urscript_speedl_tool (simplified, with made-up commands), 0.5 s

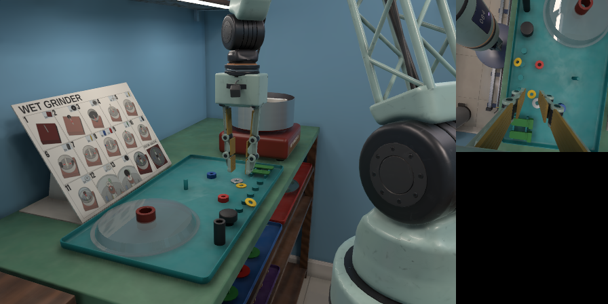R 33 332 918, -1 100 -5, -93 1 37, 38. Base. Camera 408, 0 31 95, 100 0 0

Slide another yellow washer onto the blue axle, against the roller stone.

speedl(in_tool([-0.001, -0.001, 0.004, 0.00, -0.01, 0.00]), a=5)
rq_move(200)
set_base([0.000, 0.000, 0.000])
